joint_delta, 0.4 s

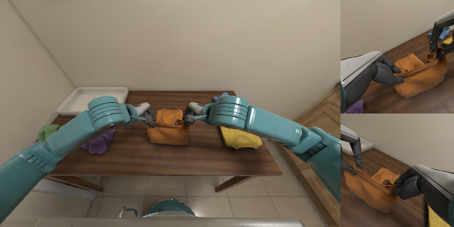R joints 61 38 -63 133 36 -87 86, 434 -63 971, 0 34 -94, 100 0 0, 0, tips 14 46 122, 21 55 125, 4 57 124. L joints 50 33 -50 134 32 -93 76, 433 71 969, 0 -34 -94, -100 0 0, 0, tips 15 -37 125, 22 -51 126, 4 -48 126. Torso joints 301. Base. Head 0 49. Camera 149 0 1354, 66 0 -75, 0 -100 0

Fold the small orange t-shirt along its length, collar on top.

R496501498510497494506500t506529484i498476488m500489495 L498501499509498494504500t505459478i496529484m502514491 B505500500 E501500
